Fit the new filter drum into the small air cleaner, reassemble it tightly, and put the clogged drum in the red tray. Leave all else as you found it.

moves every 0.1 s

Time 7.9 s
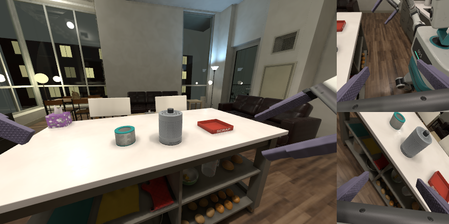C515 R564536324452567556541461582128e636545252 L448520277582556511525482405128e369539225 E483515

hold
R500498500 L500498500
R500494500e500494500 L500494500e500494500
R500488500e500486498 L500487500e500487499
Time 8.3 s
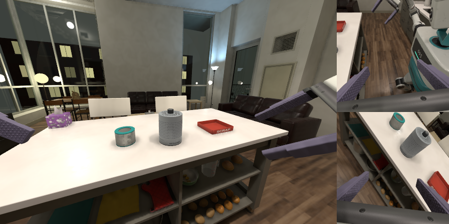C515 R564536324452567556541461582128e636546253 L448520277582556511525482405128e370539225 E483515

R500482500e500483502 L500482500e500482501
R500476500e499481506 L500477500e501479502
R500478500e499481505 L500479500e501480502
R500482500e500483503 L500481500e500482501
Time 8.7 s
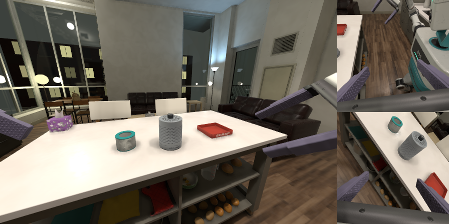C515 R564534324452567556541462583128e636546255 L448518277582556511525482405128e370538226 E483515

R500479500e500481502 L500480500e500480501
R500479500e500478499 L500479500e500479500
R500481500e500479497 L500481500e500480499
R500483500e500482499 L500482500e500482499
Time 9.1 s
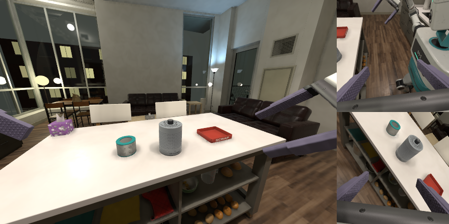C515 R564534324452567556541461583128e636546255 L448518277582556511525482405128e370538226 E483515

R500483500e500484501 L500483500e500483500
R500483500e500483500 L500483500e500483500
R500483500e500482499 L500483500e500483500
R500483500e500482499 L500483500e500483500
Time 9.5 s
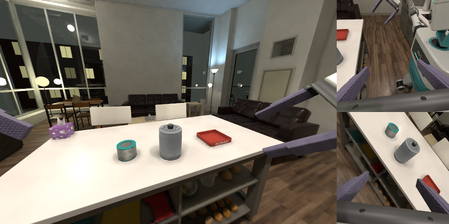C515 R564534324452567556541461583128e636546255 L448518277582556511525482405128e370538226 E483515

R500482500e500483500 L500483500e500483500
R500484500e500483499 L500484500e499483499
R500481500e500481500 L500481500e500481500
R500481500e500480499 L500481500e500481500
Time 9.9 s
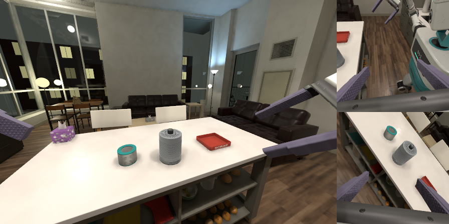C515 R564534324452567556541461582128e636546255 L448518277582556511525482405128e370539226 E483515

R500482500e500481499 L500482500e500482500
R500485500e501482495 L500485500e499484498
R500490500e501484491 L500490500e498487496
hold
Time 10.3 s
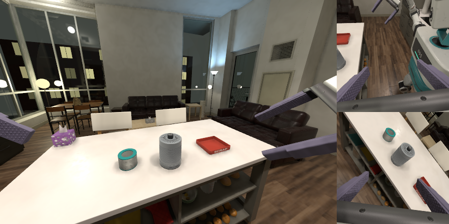C515 R564537324452567556541461582128e636546253 L448520277582556511525482405128e369539225 E483515

hold
hold
hold
hold
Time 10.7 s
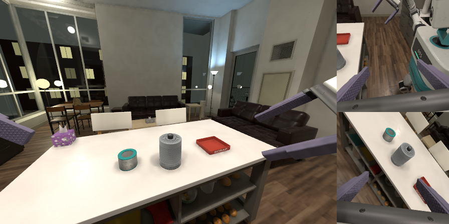C515 R564537324452567556541461583128e636545252 L448520277582556511525482405128e369539225 E483515

B500500499
B501500490
B501500476
L501500501 B502500460
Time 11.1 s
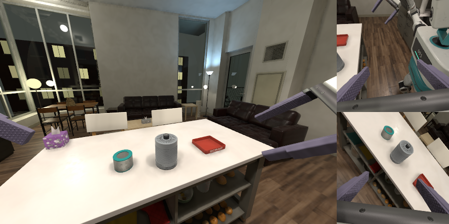C515 R564536324452567556541461583128e636545254 L448520277582556511525482405128e369539223 E483515

B503500447
R501500500 B504500437
R501500500 B504500432
B503500431
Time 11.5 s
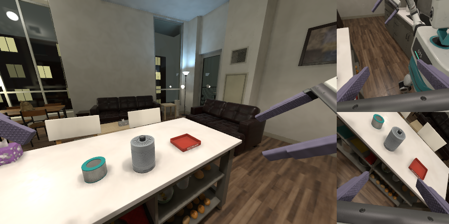C515 R564536324452567556541461582128e635545255 L448520277582556511525482405128e369539221 E483515

B503499435
B503499442
B503500453
B502500467
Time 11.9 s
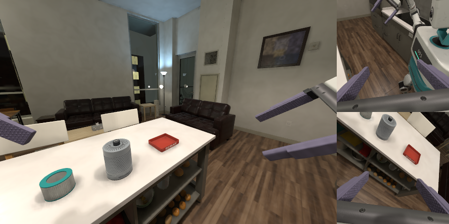C515 R564536324451567556541461582128e635545253 L448520277582556511525482405128e369539223 E483515

B501500483
R499500500 B504500495
B515500497
B529500493
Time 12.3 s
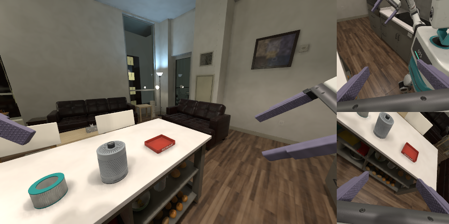C514 R564536324451567556541461582128e636545252 L448520277582556512525483405128e370539224 E483515

L499501504 B542500489
R499501503 L499501503 B552499486
B558499484
B559499483
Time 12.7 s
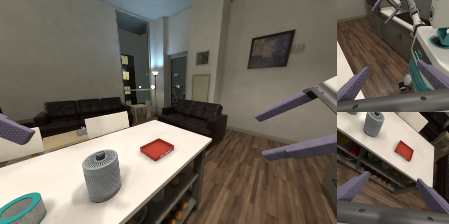C515 R564536324452567556541461582128e637545250 L448520277582556511525482405128e370539221 E483515

B556499485
B548500487
B538500489
B525500493
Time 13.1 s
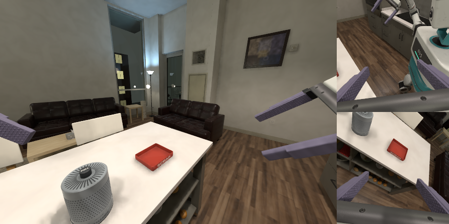C515 R564536324452568556541462583128e637545251 L448520277582556511525482405128e370539223 E483515

B511500498
B504500507
B506500522
R499500501 B514500539
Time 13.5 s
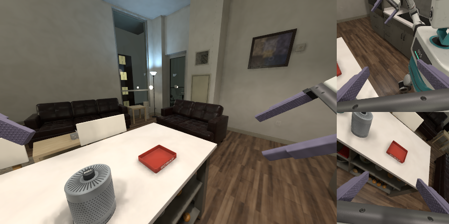C514 R564536324451567556541461582128e636545250 L448520277582556511525482405128e369539227 E483515

B521501552
L498501502 B526501561
R499500500 B527501566
B527502567
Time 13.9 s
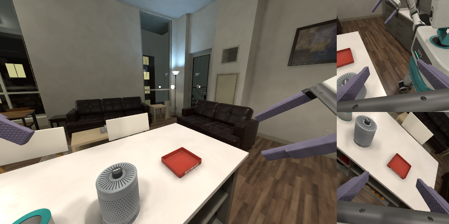C515 R563536324451567556541462583128e637545248 L448520277582556511525482405128e370539227 E483515

R499500500 B525502562
B521501552
B515500540
R502499498 B509500524
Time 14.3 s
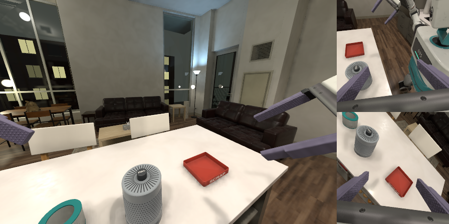C515 R563537324452568556541462583128e637545251 L448520277582556511525482405128e370539225 E483515

R502499498
R502499499 L501499500
hold
L501500500
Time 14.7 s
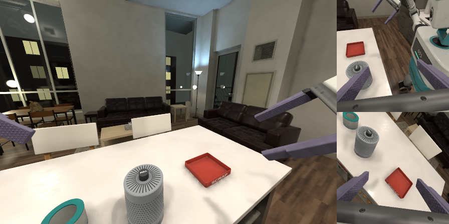C515 R564536324451567556541461582128e636545253 L448520277582556511525482405128e369539225 E483515

hold
hold
hold
E502504
E512524
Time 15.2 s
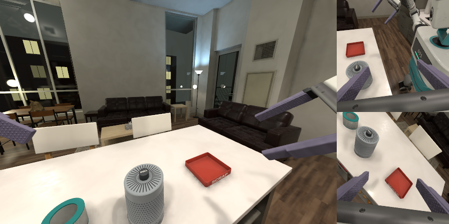C515 R564536323452567556542461582128e636545252 L448520277582556511525482405128e369538226 E483515

E527552
E539577
E542583
E533566
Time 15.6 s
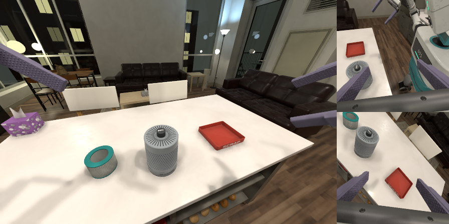C533 R578530313461567563554461575128e638539231 L456513285583556498510482402128e370532247 E492533

hold
hold
hold
hold
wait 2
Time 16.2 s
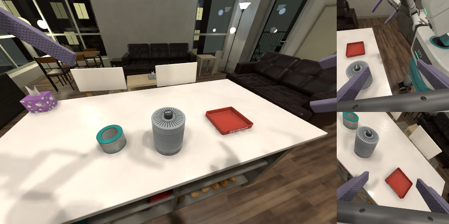C538 R582528310464567565557461572128e638537225 L459512287583556494505482402128e371530253 E495538

hold
R495502502499501500460 L503505502500498501460
R488505505498502500460 L506512505500495502460
R479509509496503501460 L510522510499492504460
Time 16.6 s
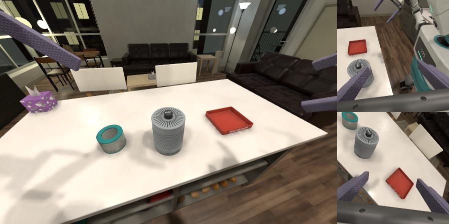C538 R578529311465569564559463572128e638537229 L461515289582558498511482402128e371531252 E495538

R470513512494504501500 L513531514499488506500
R462516515492505501460 L516539517499484508500
R457518517491505502460 L517544519499482509500
R455518518491506502474e475500568 L517547519499482509500
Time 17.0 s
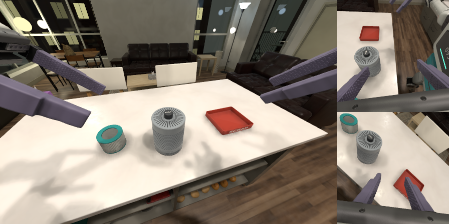C538 R561537318468575557565474571058e634539256 L468533297572568515536483408127e370532251 E495538

R454518517491507501500 L516548517499481509500
R454518517491507501500 L515548516498481508460
R454518517491507502500e468489543 L514548515498482508460e507495512
R454517517492507502500e471483532 L513549514498482508460
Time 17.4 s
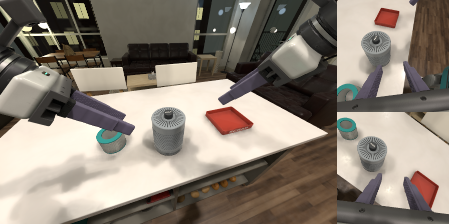C538 R541545325473583549573484566058e620536280 L475554303556577531561487422046e372531255 E495538

R455516516492507501500e467483531 L512548513499482508460
R454516516492507501500e462489532 L512549512499483508463
R453517517492507501500e458494531 L512550511498483508500
R454516516491508501500e459489525 L512550510498484507500
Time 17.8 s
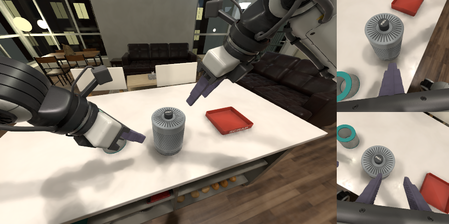C538 R521552333478589541580493559058e603530294 L480576309537583541580493441000e380530267 E495538

R455515516492508501500e458485520 L512548509499486506500
R457516515493507501500e460491517 L511546508499488506500
R461518514493506501500 L509544508499490505500
R471518511495505501500 L507538507500494503500
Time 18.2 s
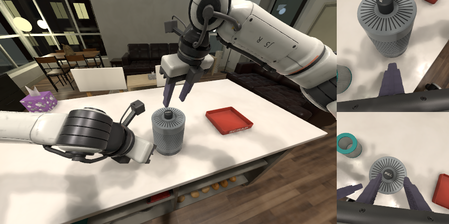C538 R503559339482593532586499550058e584526302 L485596312523587544589499455000e393535280 E495538

R480518508497503500500 L505531505500497501500
R490514504 L503521503
R496509502500500501500 L501512502500499500500
R499505501 L500506501
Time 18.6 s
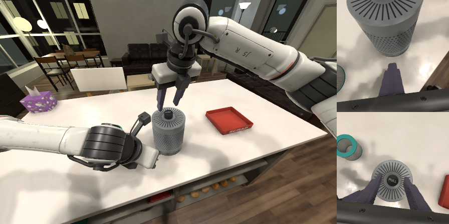C538 R499565340483594531587500549058e579528304 L486604314521587545590500457000e396541283 E495538

hold
hold
hold
R501503499 L504503506500501500500
R502507499 L509508512
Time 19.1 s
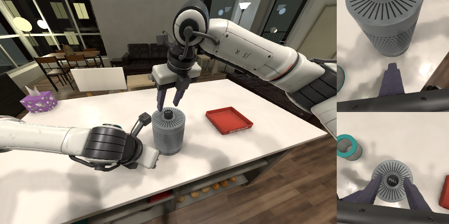C538 R499566340483593531587500549058e580529305 L486605315522587545590500457000e397542284 E495538

R502512500500501500500 L512512517500501500500
R501515500 L512513518
R500516500 L509512513
R500515500 L505511507
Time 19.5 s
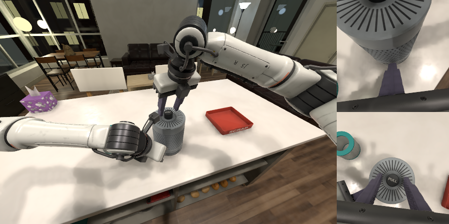C538 R500572340483593531588500548058e581532305 L491611321522587544590500456000e401545286 E495538

R500510500 L502512503
R500507501 L500513503
L500513503
L500511502501500500500
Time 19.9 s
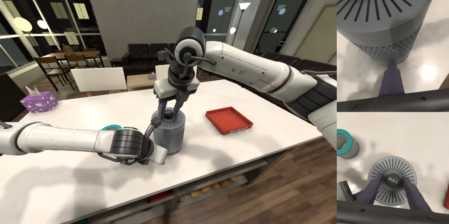C538 R500575341483593531588500548058e582534305 L492615322523586545589500455000e402548287 E495538

L499514502
L498517502
hold
hold
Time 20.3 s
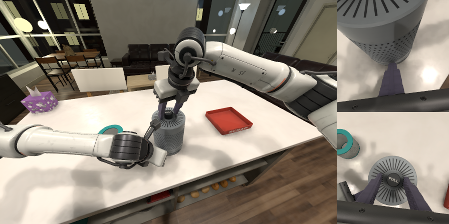C538 R500575341483593532588500548058e582534306 L492615322523585548589500455000e402549287 E495538

hold
hold
R501502504
R501502505
hold
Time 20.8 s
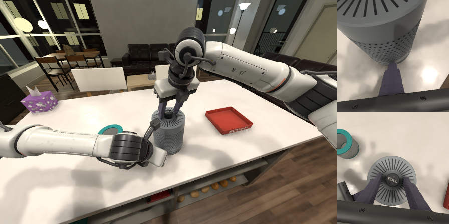C538 R500575341483593532588500548058e582534306 L492615322523585548589501455000e401549287 E495538

hold
R500501503500500500460
R500501503500500500460
R500502502500500500460
R500502502499500500460
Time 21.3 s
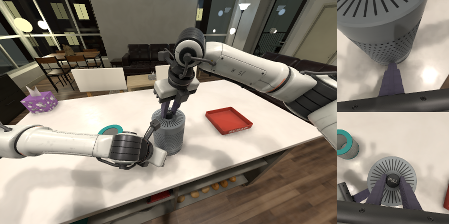C538 R500575341483593532588500548035e582534306 L492615322523585548589501455000e401549287 E495538

R501502503499500500465
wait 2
R501500503
R501498503
R501495503
R501492503
R501489503
R501486503
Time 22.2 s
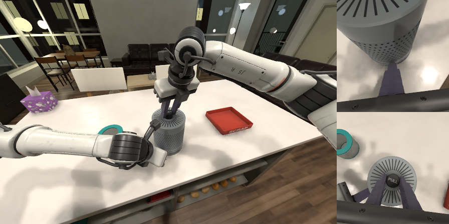C538 R500574341483593531588500548035e582534305 L492615322524585548589500455000e402549287 E495538

R501486502
R499493502
R499493503
R500493502
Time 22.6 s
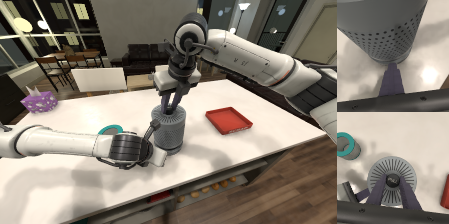C538 R500569341483593531588500548034e581531305 L492615322523585548589501455000e401549287 E495538

R500495502
hold
hold
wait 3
R500502502
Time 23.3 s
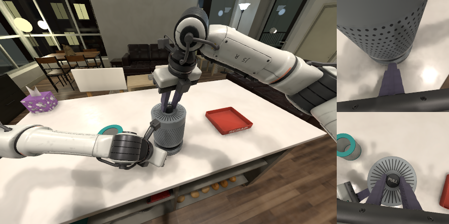C538 R500567341483593531588500548034e580530305 L492615322523585548589501455000e401549287 E495538

hold
hold
R500500503
R500495503
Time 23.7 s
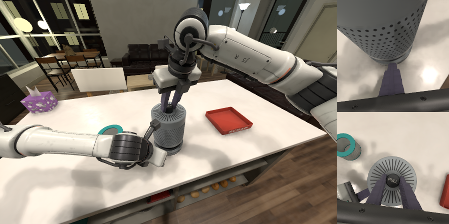C538 R500567341483593531588500548034e580530305 L492615322523585548589501455000e401549287 E495538

R500487503
R501475502 L498514502
R501464502 L497510501e501498501
R501456504 L496502498e501492501
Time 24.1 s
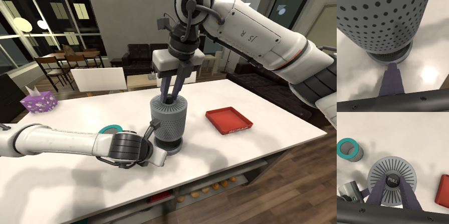C538 R500554341483594531588500548034e578525304 L491615321523585547589500455000e401548286 E495538

R503453505500501500500e494465491 L494492494496500502500e498490500
R509458510501503500500e498468490 L493479489496500501500e495485498
R516467517502504501500e500480493 L492470484496500502500
R524483527501505501500 L491467482495500503500
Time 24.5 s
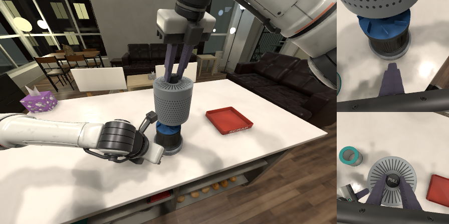C538 R505538347484593532590500545034e576513301 L488605316521589542589500455000e400542286 E495538

R530497535500506500500 L491465482494500503500
R531509537500507500500 L492463484495500503500
R531518536501507500500 L493463485495500503500
R530527534501507500500 L494466487495500502500
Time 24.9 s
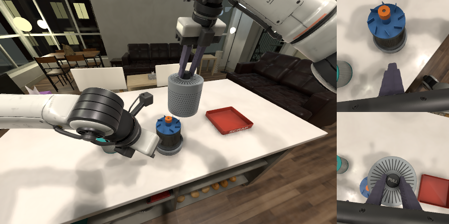C538 R519543363487593534594500535034e580515301 L485589309517592535589500455000e398532284 E495538

R529532533500508500500 L495471490495500502500
R528535532500507500500 L496480493
R527535531500507500500 L498488495498500501500
R526536529500507500500 L499495498
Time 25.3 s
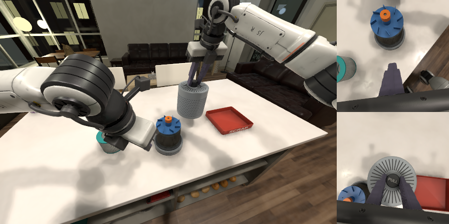C538 R531559377491593534597501525034e584523302 L483581306516594531589500455000e398526283 E495538

R524537527500507500500
R519539522500506500500 L500500500
R513538515501506499500
R507532508501504500500
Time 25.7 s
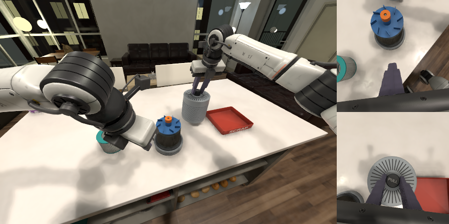C538 R538576385494593536599500516034e585531303 L483581306515594531589500455000e398526283 E495538

R503526503500502500500
R501517500
R499509499500501500500
R499503499
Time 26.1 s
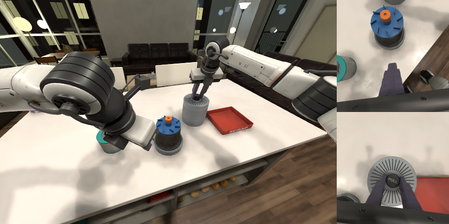C538 R539582386495593536599500514034e586535303 L483581306515594531589500455000e398526283 E495538

hold
hold
R500500500500500500500
hold
hold
hold
R500499500
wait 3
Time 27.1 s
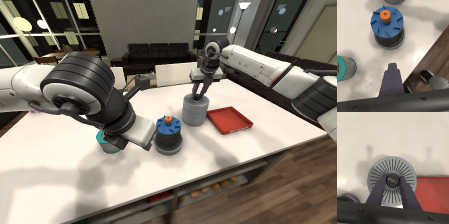C538 R539582386495593536599500514034e586535303 L483581306515594531589500455000e398526283 E495538

R500500500500500500523 L500499501500504502540
L501498504501510504540
L504497507501519507540
L505495510501527509540
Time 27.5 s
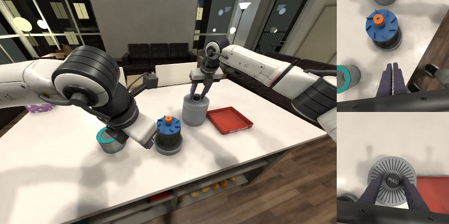C538 R539581386495593536599500514058e586535303 L484580308514595528578507437015e400526284 E495538

L506494512501535511540
L507494514502540513500
R500499500 L508494515502543513500
R500497499 L508493516502544513500
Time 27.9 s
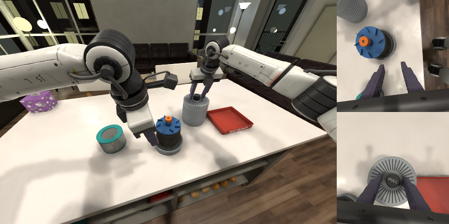C538 R539581386495593536599500514057e586535303 L487577315512597523526519405044e406525287 E495538

R500491499 L507494515501544512500
R499485497500498501500 L507494515501543511500
R498483489501495501500 L508495516501544510500
R498486479502491502500 L508496516500544510500
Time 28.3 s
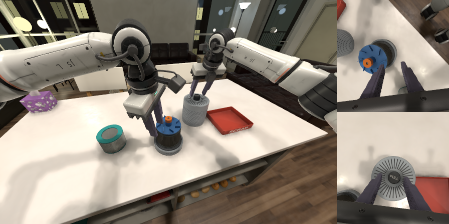C538 R538575382492593537598501519057e588532302 L491575321508598516459518411044e413525290 E495538

R496492467503486503500 L508496516499544509500
R494498457504481503500 L508497516499544508500
R493505451505478504500 L508498516500545507500
R493511449505477505500 L508499516500545507500
